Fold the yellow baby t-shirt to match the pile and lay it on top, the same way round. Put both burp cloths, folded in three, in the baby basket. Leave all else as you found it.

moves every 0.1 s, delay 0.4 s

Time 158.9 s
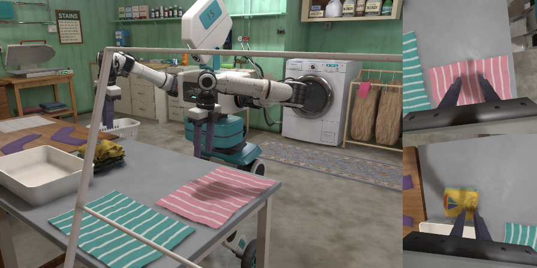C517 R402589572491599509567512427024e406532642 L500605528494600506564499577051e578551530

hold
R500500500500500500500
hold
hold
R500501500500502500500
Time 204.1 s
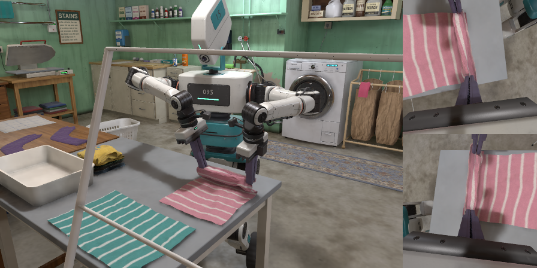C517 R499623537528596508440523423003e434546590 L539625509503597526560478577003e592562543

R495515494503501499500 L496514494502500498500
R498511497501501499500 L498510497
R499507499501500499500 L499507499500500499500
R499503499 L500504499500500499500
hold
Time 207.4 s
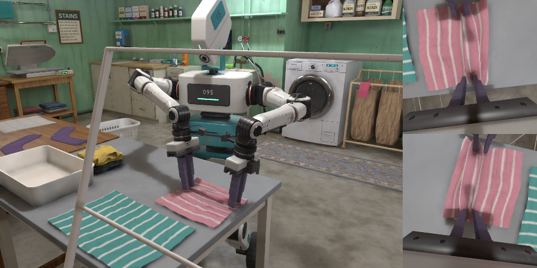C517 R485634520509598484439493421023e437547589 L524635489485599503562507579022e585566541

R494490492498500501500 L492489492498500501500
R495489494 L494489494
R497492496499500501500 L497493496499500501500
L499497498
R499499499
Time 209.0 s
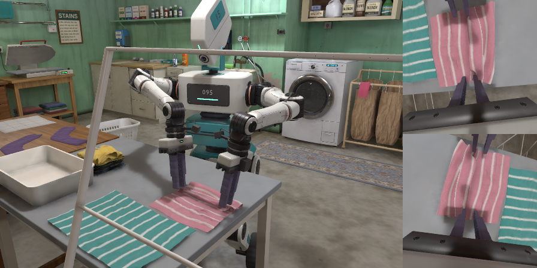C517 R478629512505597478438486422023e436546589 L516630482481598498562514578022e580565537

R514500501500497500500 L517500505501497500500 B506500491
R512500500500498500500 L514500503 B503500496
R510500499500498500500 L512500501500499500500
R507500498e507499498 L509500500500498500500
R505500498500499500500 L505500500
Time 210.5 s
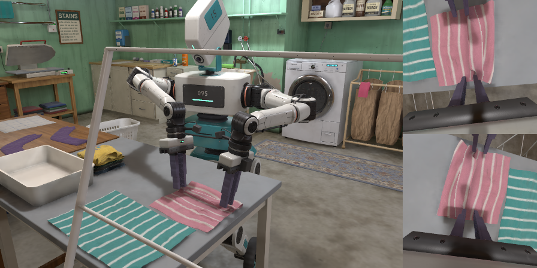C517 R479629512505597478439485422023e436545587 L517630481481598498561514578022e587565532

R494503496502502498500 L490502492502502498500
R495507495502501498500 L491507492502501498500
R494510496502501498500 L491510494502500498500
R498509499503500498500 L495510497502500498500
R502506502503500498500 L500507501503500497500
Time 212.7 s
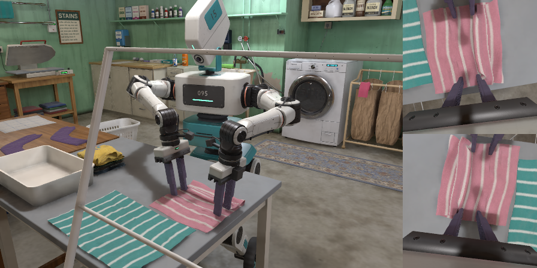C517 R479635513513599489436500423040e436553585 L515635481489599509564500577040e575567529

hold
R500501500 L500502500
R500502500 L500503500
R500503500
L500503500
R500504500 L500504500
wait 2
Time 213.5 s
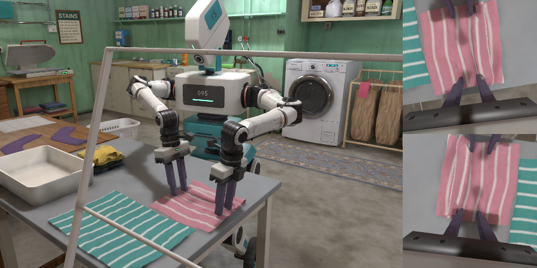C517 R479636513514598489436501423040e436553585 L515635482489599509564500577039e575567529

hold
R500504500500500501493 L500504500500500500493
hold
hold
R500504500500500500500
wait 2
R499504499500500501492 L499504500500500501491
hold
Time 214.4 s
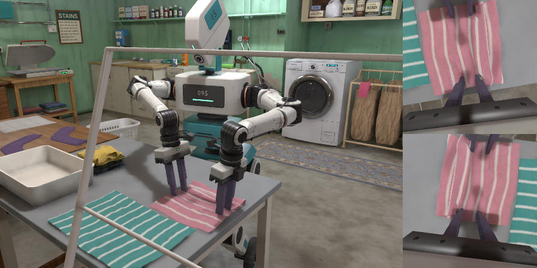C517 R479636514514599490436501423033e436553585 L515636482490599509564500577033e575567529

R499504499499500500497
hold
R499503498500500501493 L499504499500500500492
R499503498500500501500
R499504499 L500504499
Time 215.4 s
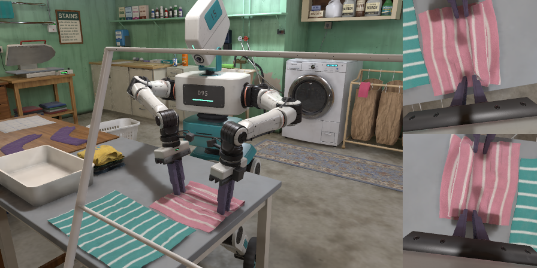C517 R479636513514598490436501423016e436554585 L515636482490599509564499577016e575567529

R499505499499500500493 L499504499499500500491
hold
L500504499500500500500
hold
hold
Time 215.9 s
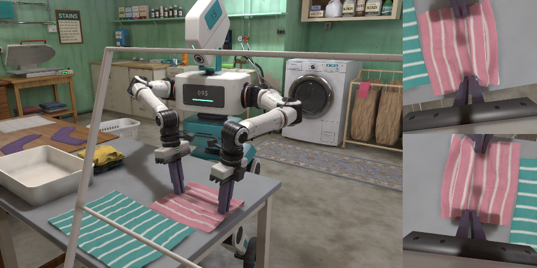C517 R479636513514598489436501423000e436553585 L515636482489599509564500577000e575567529

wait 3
R498503499 L499503499
R498501499500500501510 L499501498500500500510
R498498498500500501509 L499498497500500500509
R497495497500500501518 L498495497499500501518
R496495495 L496495496
R495496494499499500528 L495497494500500500529
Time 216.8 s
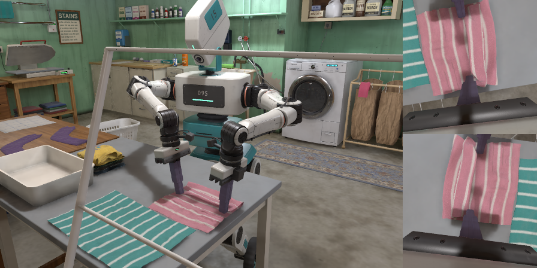C517 R479636513514599489436501423000e436553585 L515635482490599509564499577000e575567529

R493499492 L492498491
R491500490500500500511 L491499490500500500524
R492500490 L491500490
R493500492 L493501491
R495504495 L496504495
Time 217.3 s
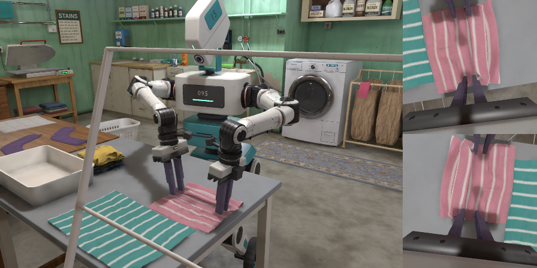C517 R476634510513599489436500423029e436554585 L513634479489599509564500577029e570566528

R498507497 L498507498
R501507500 L501507500
R503505502500500500503 L503505502500500499503
R503502503 L503502503
R503502504501500500500 L502501504
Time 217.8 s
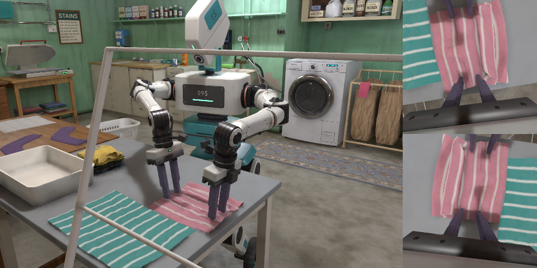C517 R473635507513599489436500423040e439557584 L510635475489599509564500577039e563567528

L502502502501500500500
R501501501501500499497
hold
R500502500500500500500
R500502500500500500509
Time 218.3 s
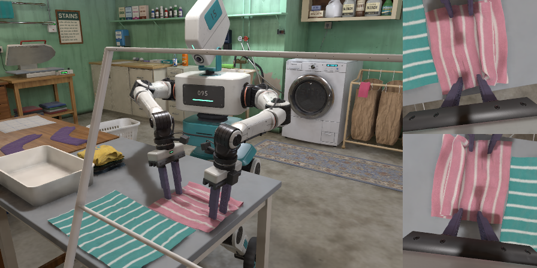C517 R474636508513599490436500423043e439557584 L511636476490599509564499577042e565568528

L500502500500500500497
L500501500500500500509
L500501500500500500490
hold
hold
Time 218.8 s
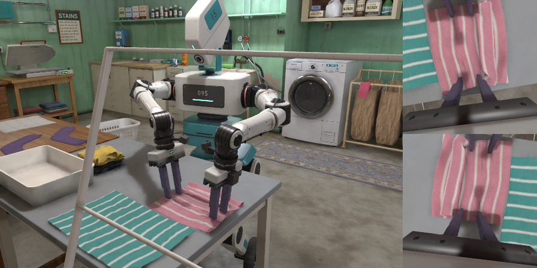C517 R474636508513599490436501423040e439557584 L511636476490599509564499577042e565568528

hold
L500502500501500500510
hold
hold
hold
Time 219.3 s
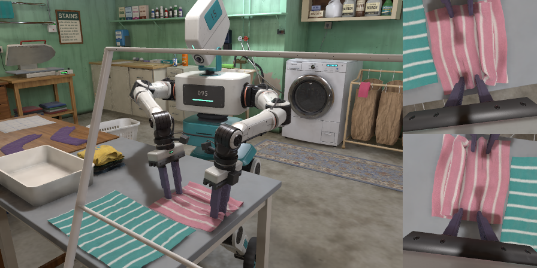C517 R474636508514599490436501423042e439557584 L511636476490599509564500577033e565568528

hold
hold
R500501500499500501500 L500501500499500500500
R500500500 L500500500498500501500
R500499500498500502500 L500498500497500502500
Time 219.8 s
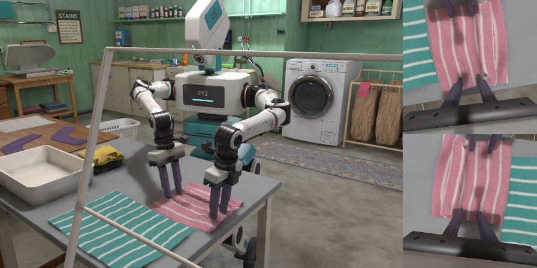C517 R474636508514599490436501423042e439557584 L511636476490599510564499577042e565568528

R501498500496501503500 L501497501497500503500
R502498502 L502498503498500502500
R503499504 L503500505
R504500505 L504501506
R505501505 L506500506
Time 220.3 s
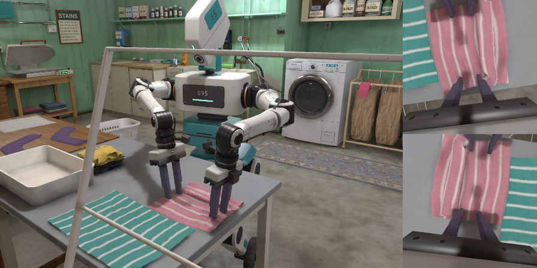C517 R475636508510598486436496423042e437555585 L511635477487599506564504577042e570567528

R505501505501500499500 L506500506
R504501505 L505501505501500499500
R503501503502500498500 L503501503503500498500
R501501501503500497500 L501501502503500497500
R500502500 L500502501503500498500
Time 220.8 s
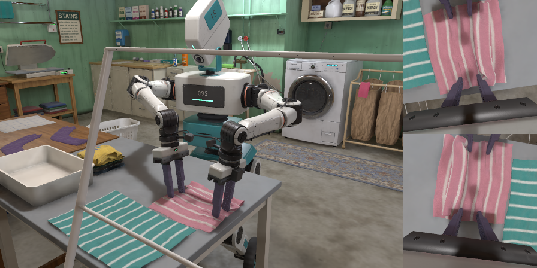C517 R477635511510598486436496424042e436553585 L514635480487599505564505577042e576567529

R500501500502500499500 L500501500502500499500
hold
L500501500
hold
hold
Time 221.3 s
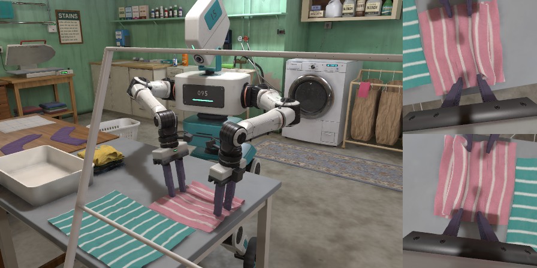C517 R477636511514599490436501424042e436555585 L514636481490599510564499577042e573567529

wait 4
L500502500
hold
hold
R500502500
R500503500
R500505500 L500503500
hold
L500504500
hold
hold
hold
L500505500
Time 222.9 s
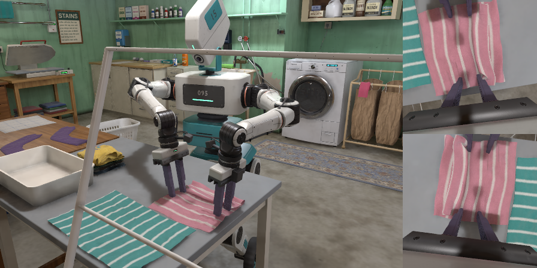C517 R477636511513599489435501424042e437555585 L514636481490599509564499577042e573567529

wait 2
L500504500
hold
R500505500500499499492 L500504500501500499492
hold
R501504501501500500490 L501505501500500500490
hold
R501505501501500499495 L501504501501500500490
L501504501501500499495
R501504501
L500504500
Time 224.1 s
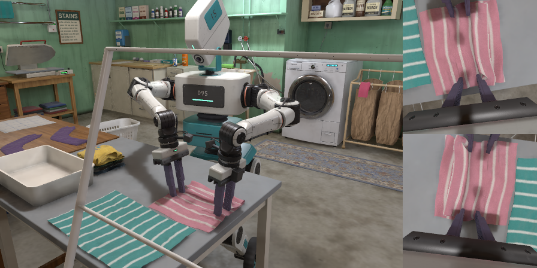C517 R478636512513599489436500423032e436555585 L515636481490599508564500577033e574567529

R501504501501500500493 L500504500501500500492
L501504501
R501504502501500500492 L502504501501500500493
R502504502 L502504501
hold
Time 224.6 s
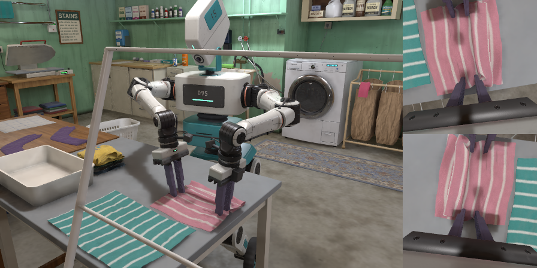C517 R478636512514598489436501423022e436555585 L515636481490599509564499577020e573567529

L501504501
R501505502500500499494 L501504501500500499495
R501504502 L502505501
R500504502501500500495 L501505501
R501505502 L502504501
hold
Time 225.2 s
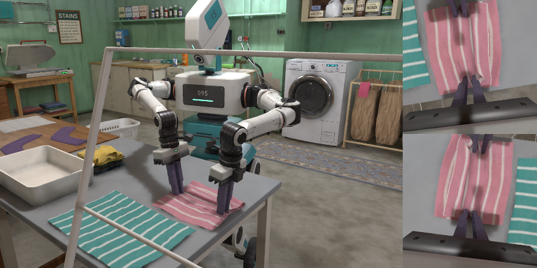C517 R478636512514598489436501423007e436555585 L515636481490599509564499577009e574567529

L501505501501500500495
hold
R500506501
hold
hold
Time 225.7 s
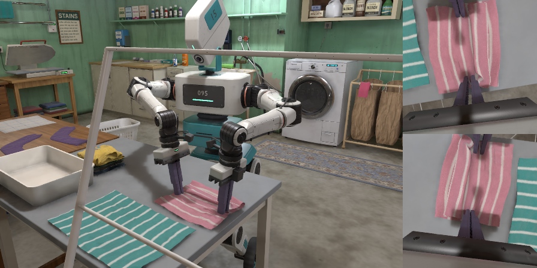C517 R478636512514598489436501424002e436554585 L515636482490599509564499577002e575567529

R500505501 L501504500
hold
hold
hold
L501505499
hold
R500506501 L501504500
hold
hold
R500505501 L501505499
hold
hold
hold
R500506501
hold
hold
R500505501 L501506499
hold
hold
R500506501 L501505499
hold
hold
hold
R500505501
hold
L501506499
R500506501
L501505499
hold
hold
R500505501
hold
hold
hold
R500506501
hold
L501506499
hold
hold
R500505501 L501505499
hold
R500506501
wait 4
R500503501 L501503499
R500501501 L501501499
R500495501499500501500 L501495500499500501500
R499489502498499502500 L502489500498500502500
R499483502498499503500 L502483500497500502500
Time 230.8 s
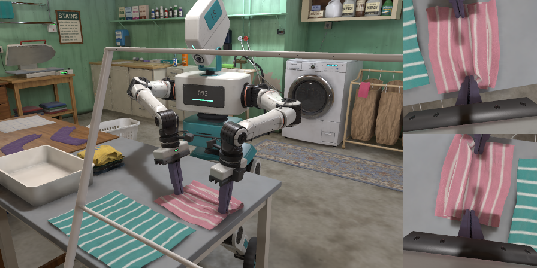C517 R479636512514598489436501424002e436554585 L515636482490599509564499577002e575568529

R500482502498500503500 L501482500497500502500
R501482501497500503500 L502482501497500503500
R502482502496500503500 L502482502496500503500
R502483502497500504500 L502483501496500503500
R501486502497500503500 L502486501497500503500
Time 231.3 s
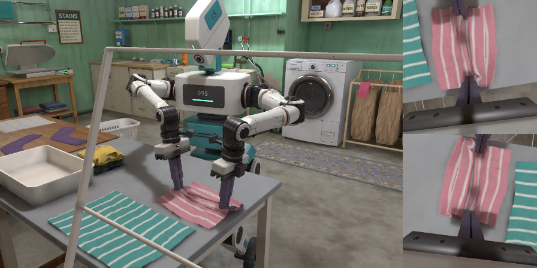C517 R479629513511598486436496423002e435549587 L516630482487599506564504577002e579565530

R501491502498500502500 L502491501497500502500
R500494501499500501500 L501494501
R500498501500500501500
hold
hold
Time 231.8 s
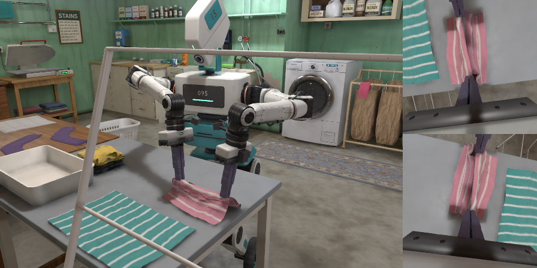C517 R480622514506598480437488424002e435541589 L517622483482598500564512576002e587562531

hold
R500496501499500501500 L501496500499500501500
R501491501497500502500 L501491501498500502500
R501484502496500504500 L502483502496500504500
R501477503494500505500 L502477503494500505500
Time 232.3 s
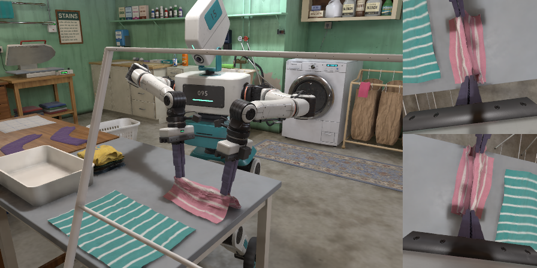C517 R480621514505598479437487424002e435541589 L517621483481598499564513576002e587562532

R502471504493500506500 L503471503492499506500
R501467505492500507500 L502467504492499507500
R501466504492500508500 L501466504492500508500
R500465503492500508500e511472516 L500465503491500508500
R499466503492500507500 L499465502491500507500
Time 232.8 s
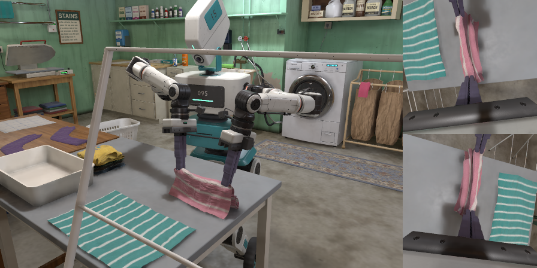C517 R480610516498595470438475426002e436532593 L517610485474596490562525574002e595560535

R497466502491500507500 L498465501492500507500
R495465500491501507500 L496466500492500507500
R495465500492501508500 L496466500492500507500e510494507
R494465501492500508500 L495465500491500508500e509492507
R494465502492500508500 L494465501491500508500
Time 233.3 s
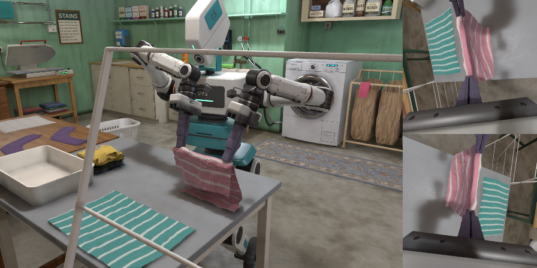C517 R480591517485587454443454432002e440517602 L517591486460588474557546569002e605557540

R492465502492500508500 L493465501491500507500
R491466501491500507500 L492465501492500507500
R491469501492501507500 L492468501493500507500
R493473501494501506500 L493473500493500506500
R495481500496500504500 L495481499495500504500
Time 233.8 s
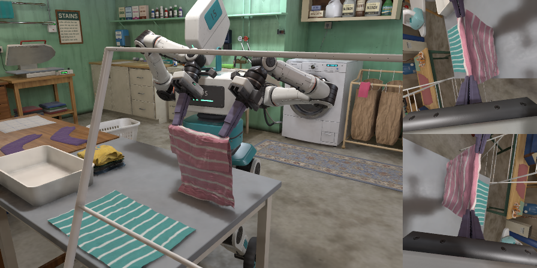C517 R477571518473576441451436441002e443508611 L514571487449576460549564559002e609554543

R496489500497500503500 L497489500497500502500
R498495500 L498495500
hold
R500500500
hold
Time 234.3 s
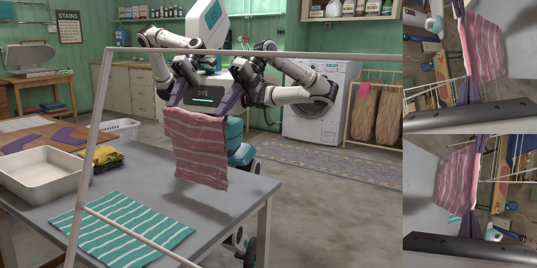C517 R473558518467566433457426449002e444504617 L511558487442566453543574552002e609552544

hold
hold
hold
hold
hold
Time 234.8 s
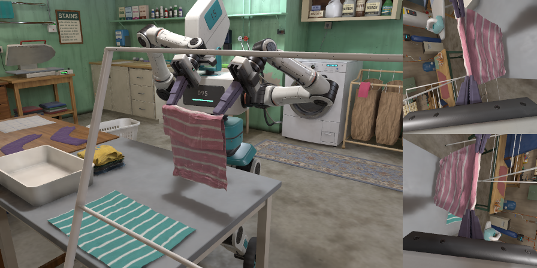C517 R473558518466566432457425449002e444503617 L510558487442566453543574552002e609552544

hold
hold
R499499500 L500499500
R497495501499500501500 L498495500499500501500
R495490501499501502500 L495490501498500502500
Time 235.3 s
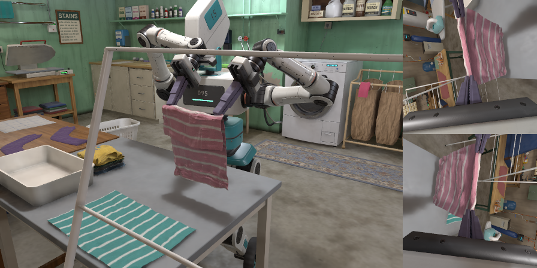C517 R473558518466566433457425449002e444503617 L510558487442566453543574552002e609552544

R490481502498501503500e501494510 L490481502497501503500
R485473503496501504500 L485472502496501504500
R483468504495502505500 L483468503495501505500
R483470504496502506500 L484470503495501505500
R488478502497501504500 L489478502497501504500e494492499
R492486501498501502500 L493487501498500502500e496493500
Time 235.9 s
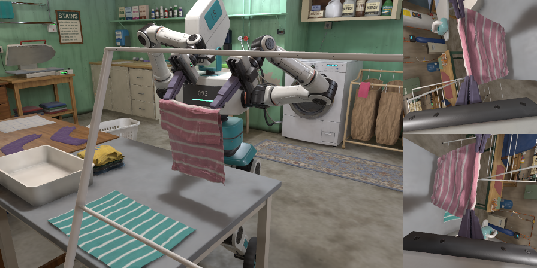C517 R469550518463562430460422452002e444501621 L506550487438561451540578548002e606550542

L497494500499500501500e500497501
R499498500 L500498500
R500500500
hold
hold
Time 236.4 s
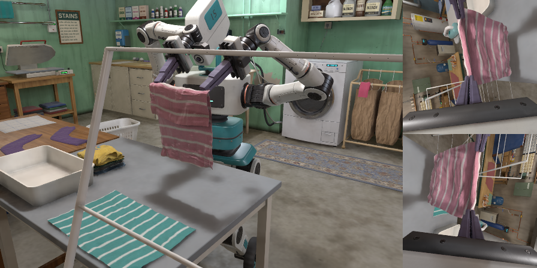C517 R463539520458556428464417457002e443499625 L500539489434555449536583543002e603546541

hold
B500500498
B500500488
B501500473
R498500501 L498500500 B501500459
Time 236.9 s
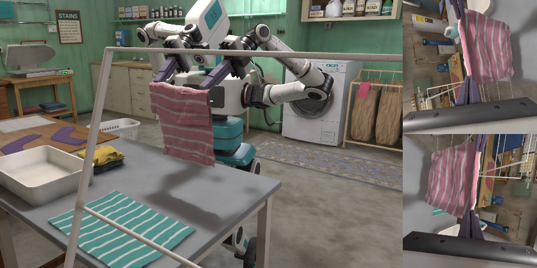C517 R463539519458556428464417457002e443499625 L500539489434555449536583543002e603546542

B502500447
B502500438
L499500500 B502500432
R499500501 B502500431
B502500433
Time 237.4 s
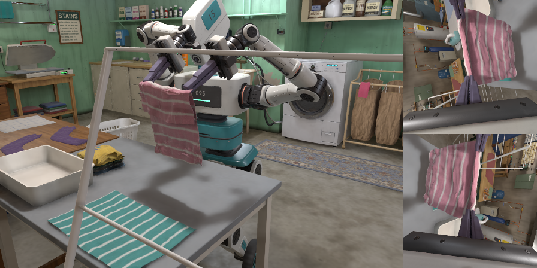C517 R448539527450556434459417462002e440499634 L482539491428555457541583539002e590546531

B502500439
B502500449
B501500461
R501500499 L502500499 B500500475
hold
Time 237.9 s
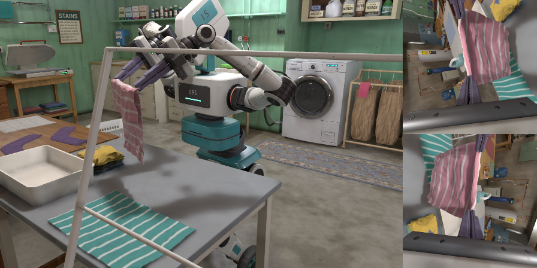C517 R420539547435556448450417473002e440499653 L443539504420555477549583527002e558546515

R502500499 L502500498
R501500499
hold
hold
hold
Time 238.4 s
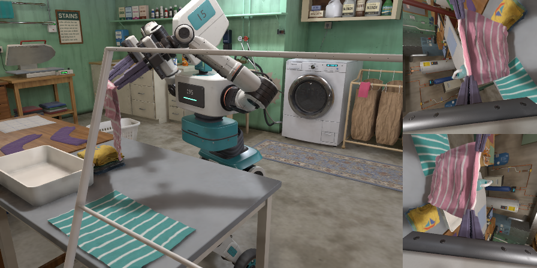C517 R413539555431556454448417477002e441499658 L432539510418555483551583523002e547546512

hold
R500500500 L500500500
hold
hold
R496500501 L497500501
